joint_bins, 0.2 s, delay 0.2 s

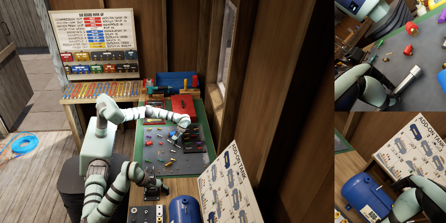R joints 3 95 58 117 138 -121 74, 387 -399 359, 0 0 -100, 100 0 0, 81, tips 13 -10 103, 18 89 104, 3 90 105. L joints 67 53 -49 68 -116 123 32, 523 255 22, -2 2 -100, 68 73 0, 2, tips 13 -28 105, 13 -48 106, 5 -36 61. Torso joints 163. Base. Camera 420 -1111 1359, 3 80 -60, 100 -6 -2

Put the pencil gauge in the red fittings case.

128 128 128 128 128 128 128 255 128 128 128 128 128 128 128 128 128 133 133 127 134 130 135 128 1 128 128 128 128 128 128 128 128 127 128 128 128 128
